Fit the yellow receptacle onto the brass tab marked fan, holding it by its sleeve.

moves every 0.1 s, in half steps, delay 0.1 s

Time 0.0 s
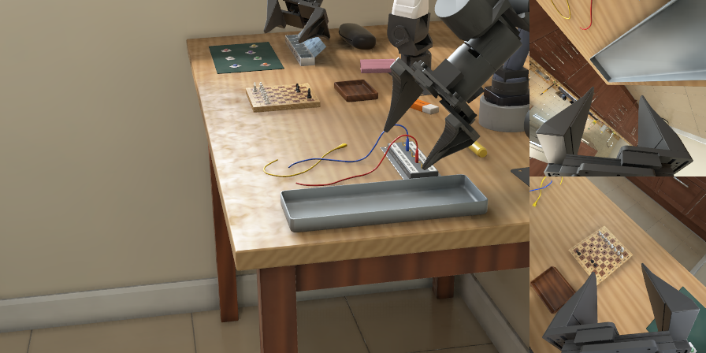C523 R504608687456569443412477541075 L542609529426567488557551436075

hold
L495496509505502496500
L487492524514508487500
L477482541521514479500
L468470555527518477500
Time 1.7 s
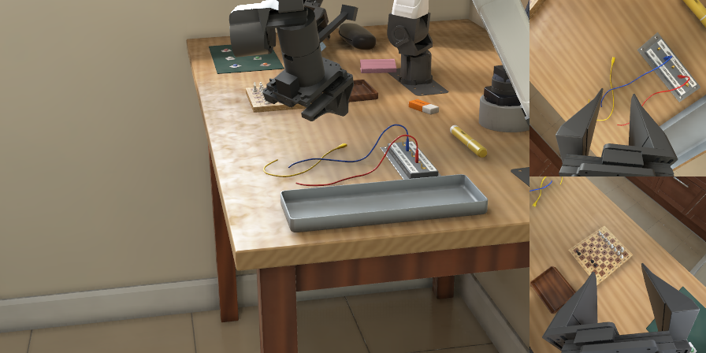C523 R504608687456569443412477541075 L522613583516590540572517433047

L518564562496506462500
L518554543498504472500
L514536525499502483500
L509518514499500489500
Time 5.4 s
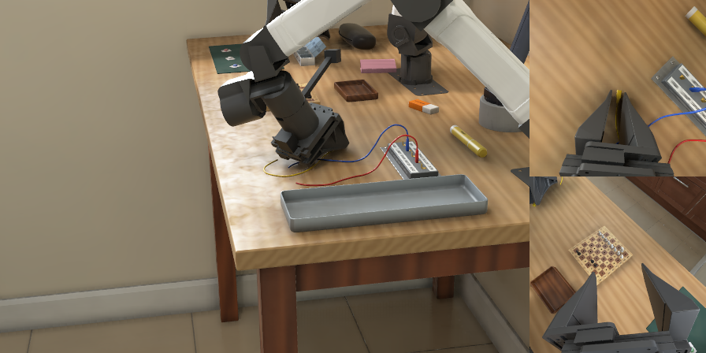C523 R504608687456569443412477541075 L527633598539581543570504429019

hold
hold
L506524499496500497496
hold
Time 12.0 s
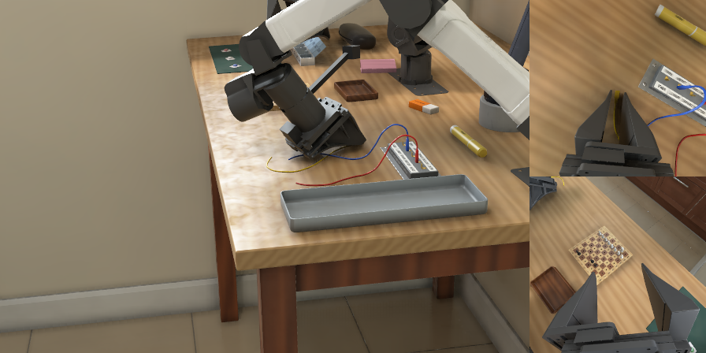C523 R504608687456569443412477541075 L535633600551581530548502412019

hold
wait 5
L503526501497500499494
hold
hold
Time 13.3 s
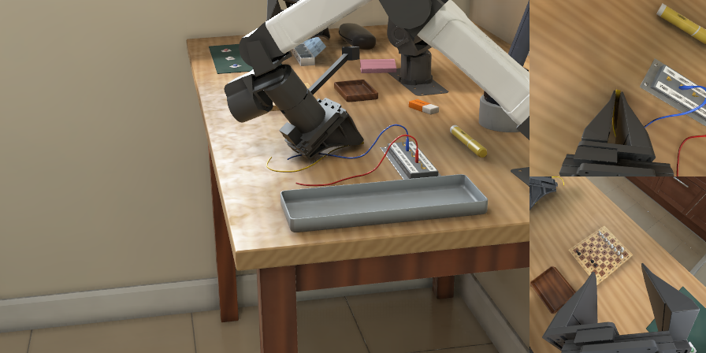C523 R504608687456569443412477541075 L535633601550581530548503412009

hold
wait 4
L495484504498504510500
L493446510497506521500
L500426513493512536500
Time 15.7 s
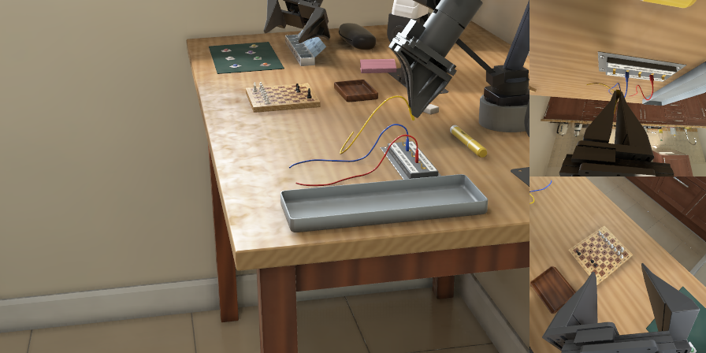C523 R504608687456569443412477541075 L556617588440579491514499401007

L499502498
hold
hold
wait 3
L493510503501500511500
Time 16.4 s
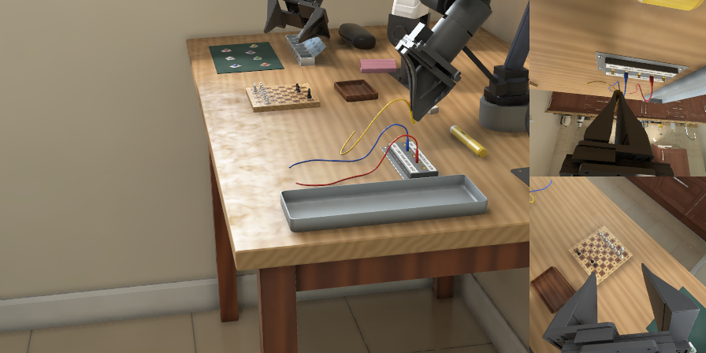C523 R504608687456569443412477541075 L556618587435576492514501401007

L486520509500500520500
L485526511501498526500
L487526510500498529500
L491524504501498526500
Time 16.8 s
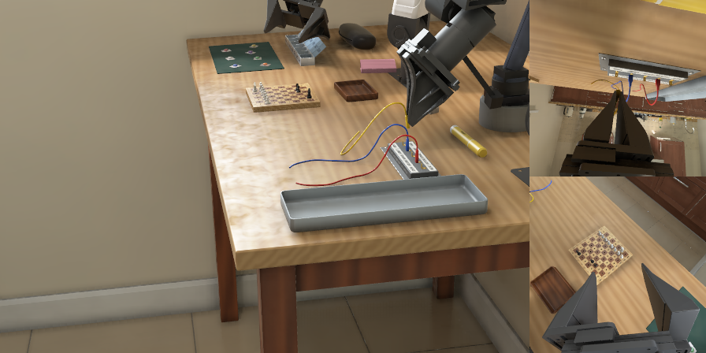C523 R504608687456569443412477541075 L554621589427568492514503401007

L494522501501500522500
L497516499
L498512501
L498508501500500504500
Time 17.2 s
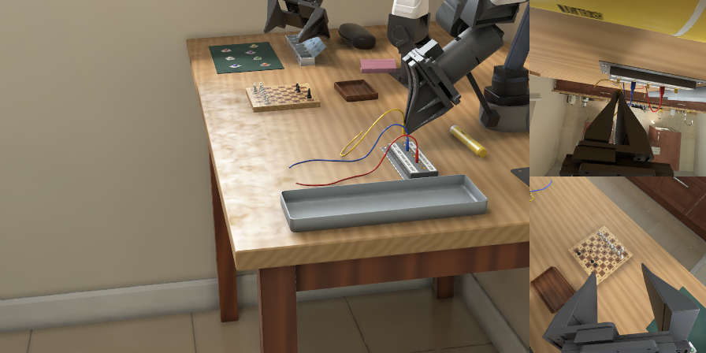C523 R504608687456569443412477541075 L553624589420560492514506401007

hold
hold
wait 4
L500508500498500501500
L501514502496500500500
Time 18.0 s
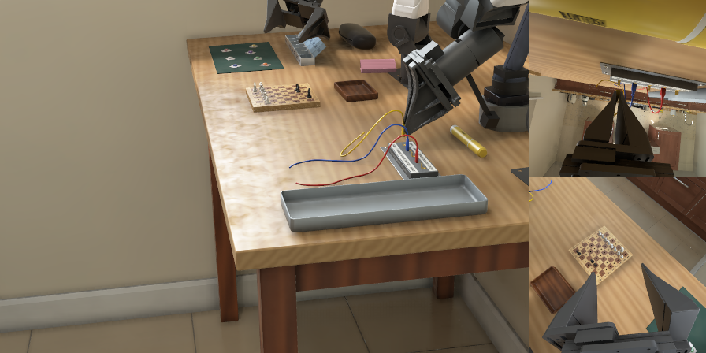C523 R504608687456569443412477541075 L553624589420559493514506401007

L502518499495500498500
L505520497494500496500
L519532489491502486500
L532548478487504477500
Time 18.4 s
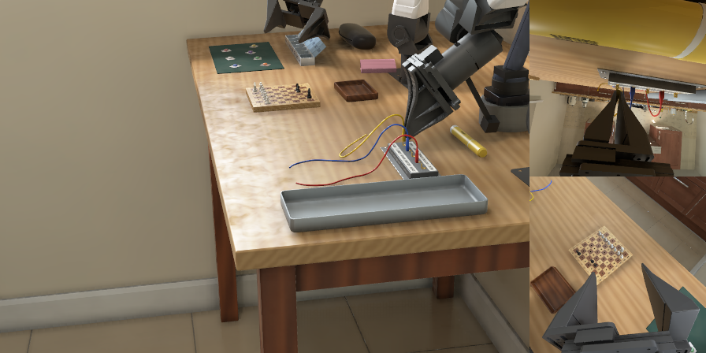C523 R504608687456569443412477541075 L554626589420560491514504401007

L534552478486504475500
hold
L533550476
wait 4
L519528484492502488500
L507508497500500496500
L502506508505500497500
L499506522507500497500
L505510520506502495500
L511516510500502491500
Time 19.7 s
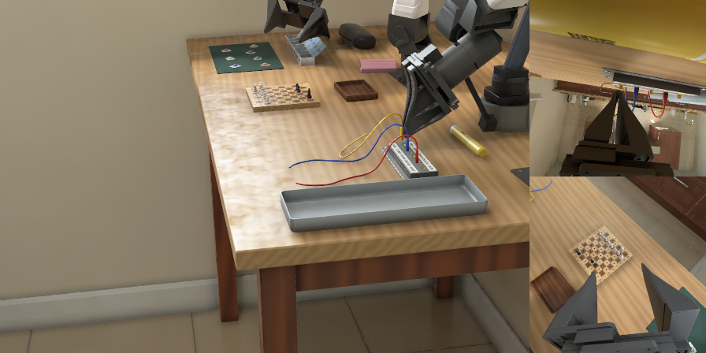C523 R504608687456569443412477541075 L553626591420559492514506401007

L524532489492504484500
L537550470485504476500
L539552464482504475500
L536552463482504475500
L536550463
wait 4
L518518481492502488500
L502490495502500499500
L501482497504500503500
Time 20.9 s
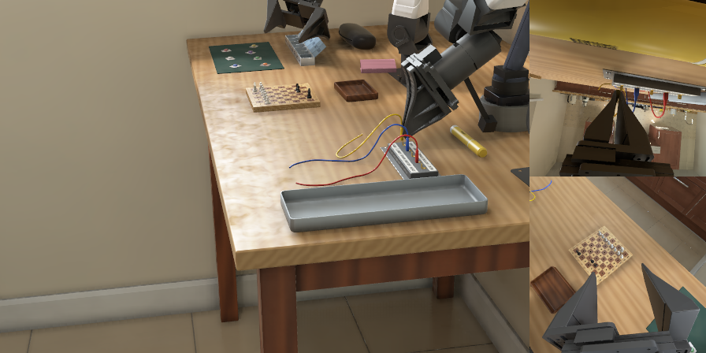C523 R504608687456569443412477541075 L553627591420560492514505401007

L502486495502500504500
L502498490496500502500
L504506489493500499500
L504510489
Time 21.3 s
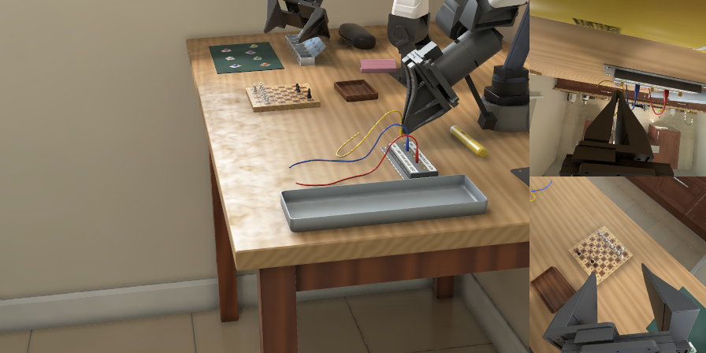C523 R504608687456569443412477541075 L553625591419558493514507401007

L502510490493500499500
hold
hold
hold
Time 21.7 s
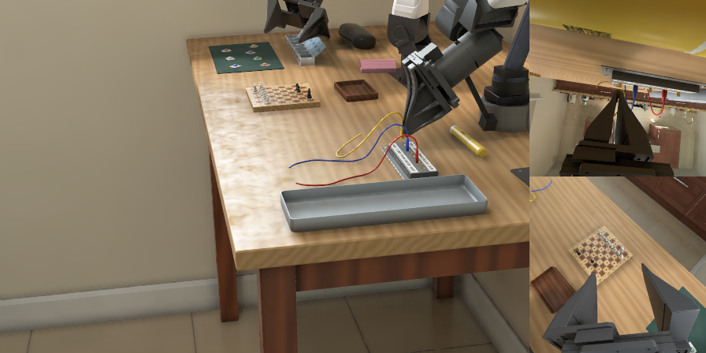C523 R504608687456569443412477541075 L553625590420559491514505401007

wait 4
L505506496495500498500
L505508497496502497500
hold
L504506500
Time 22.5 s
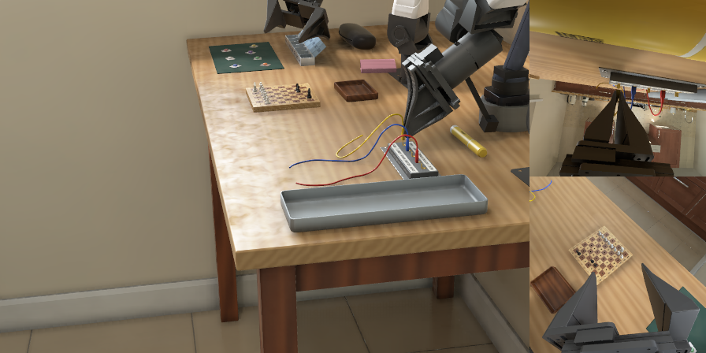C523 R504608687456569443412477541075 L553626590420559491514504401007

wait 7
L504508500
L504510503498500496500
L505512502
L507512501498502496500
L510516498497502493500
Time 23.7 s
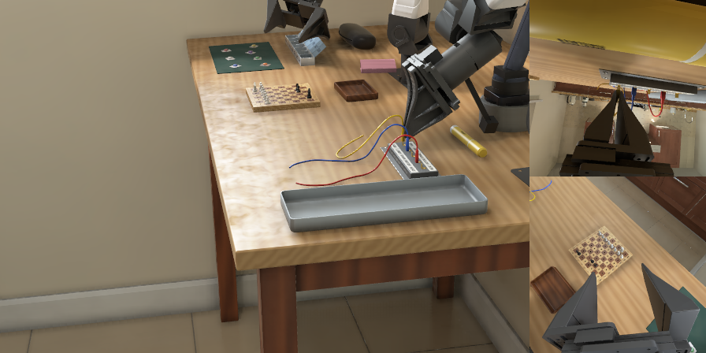C523 R504608687456569443412477541075 L553627590420559491514503401007

L517524494495504489500
L529538486491504480500
L538550478487506473500
L539550475
L540548477486506474500
hold
L538548473
hold
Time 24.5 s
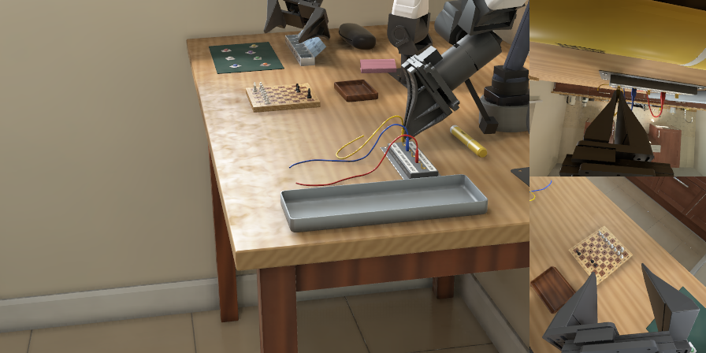C523 R504608687456569443412477541075 L554627590421560491513503401007

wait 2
L563570455481508458500
L587594435476510443500
L613612416470510430500
L636628395461512417500
L654640375454512407500
L667644362449512400500
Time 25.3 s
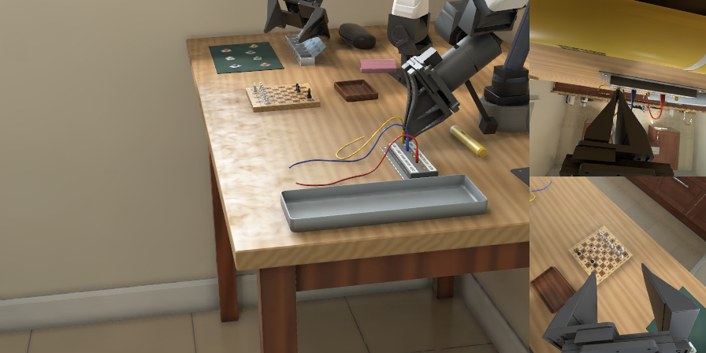C523 R504608687456569443412477541075 L555629590422562493513505401007

L671638356446512399500
L672636349442512399500
L674636348441512397500
hold
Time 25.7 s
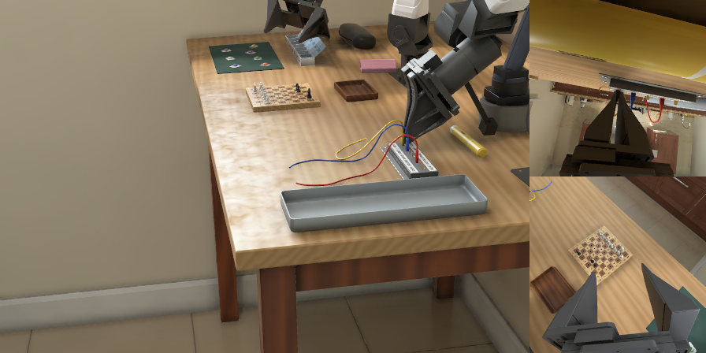C523 R504608687456569443412477541075 L555631590423564495512507401007

hold
L648620369448512412500
L624604392455510426500
L600584411463510440500
L578564431470508454500
L559546446478506466500
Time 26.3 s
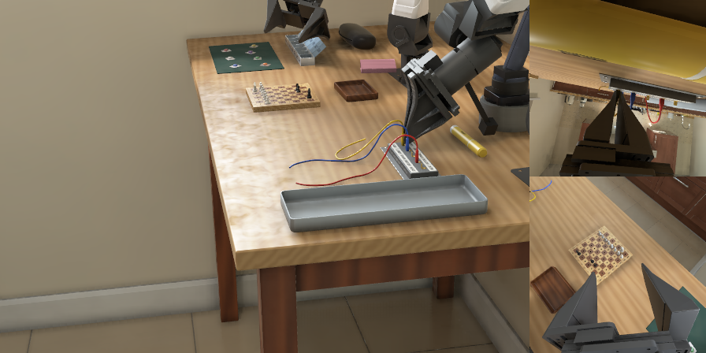C523 R504608687456569443412477541075 L554629590422562495514509401007

L539526460484502481500
L518502476492502493500
L498478492499500507500
L480454509507498519500
L463434524514496531500
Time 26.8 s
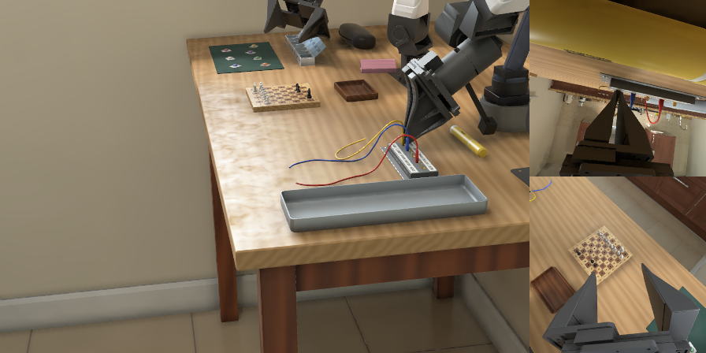C523 R504608687456569443412477541075 L553628590421560493517511402007

L459428530516496534500
L458426533519496535500
L457426536523494536500
hold
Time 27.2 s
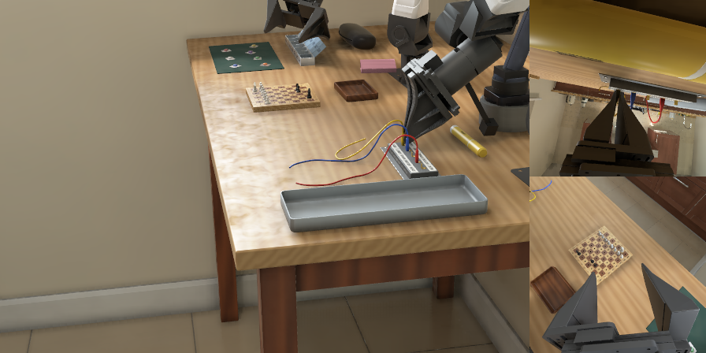C523 R504608687456569443412477541075 L553628589420560493515508401007

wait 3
L480462523515496522500
L499492512509500509514
L501498506504502505500
L501496502501502502500
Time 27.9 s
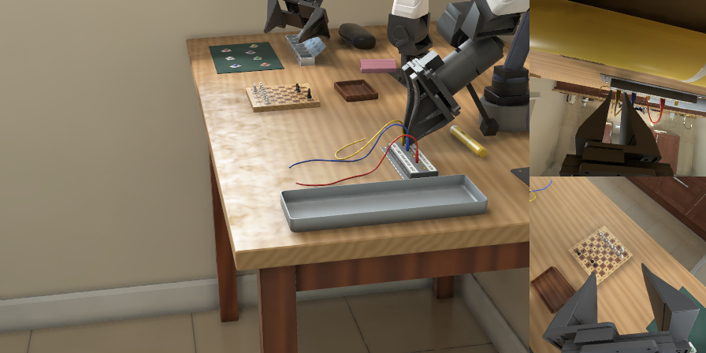C523 R504608687456569443412477541075 L554628590420560494514509401021

L507484506502502499500
L518470509503502496500
L526452514505500491500
L531440514507500486540
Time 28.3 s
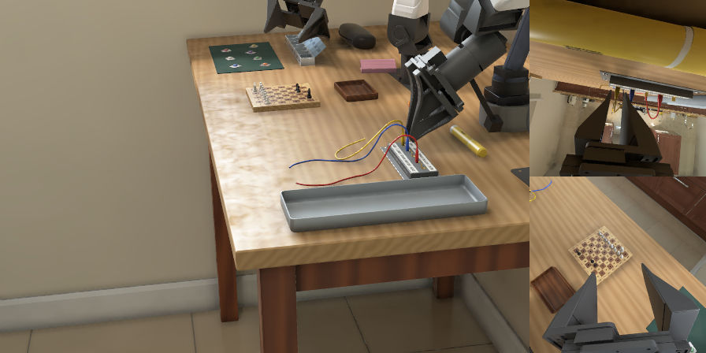C523 R504608687456569443412477541075 L556626590421561495513508401021

L531430510508500483500
L529428504507500481540
L522434501506498484529
L515446500505498487500
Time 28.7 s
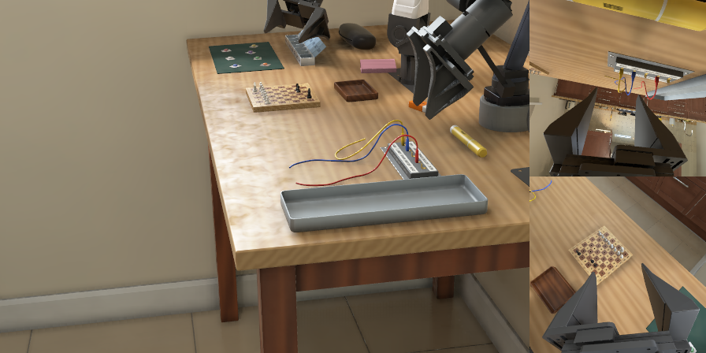C523 R504608687456569443412477541075 L560614591428569496514509401074

L511464499
L505480502505498496500
hold
hold
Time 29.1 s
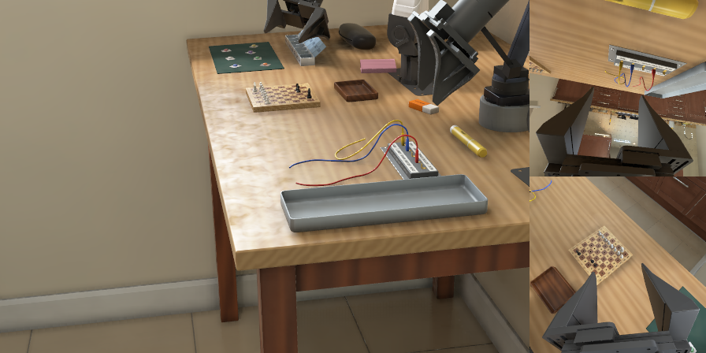C523 R504608687456569443412477541075 L562610591431572496515509402075

hold
hold
hold
hold
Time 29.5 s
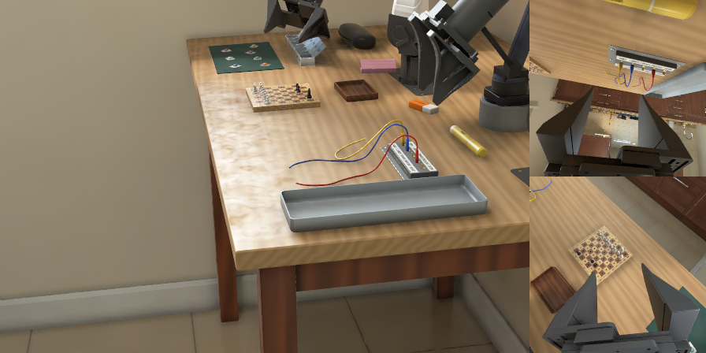C523 R504608687456569443412477541075 L562610591431572496515509401075

hold
hold
hold
hold
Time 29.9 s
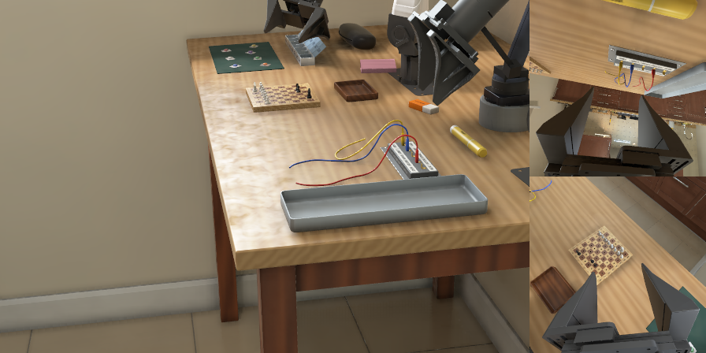C523 R504608687456569443412477541075 L562610591431572496515509401075

done
